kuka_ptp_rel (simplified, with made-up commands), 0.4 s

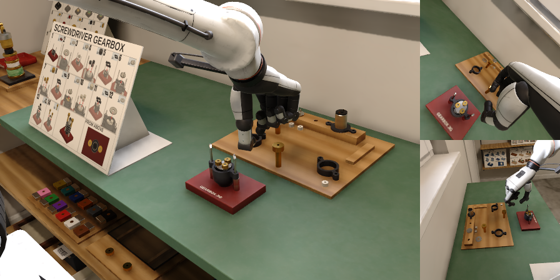R joints 21 3 116 28 43 -76, 587 -94 104, -1 1 -100, 95 30 0, 14, tips 24 41 155, 24 93 157, 9 62 105, -14 57 94, -31 56 84. Torso joints 391. Base. Camera -20 -633 566, 58 65 -49, 71 -70 -8

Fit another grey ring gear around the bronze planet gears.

PTP_REL {A1 1.25, A2 12.13, A3 -11.92, A4 -1.99, A5 -4.71, A6 9.64}
GRIP(28.5)
SET_thumb({thumb_x 0.3, thumb_y -4.1, thumb_z 0.5})
SET_index({index_x -0.1, index_y 3.4, index_z 0.0})
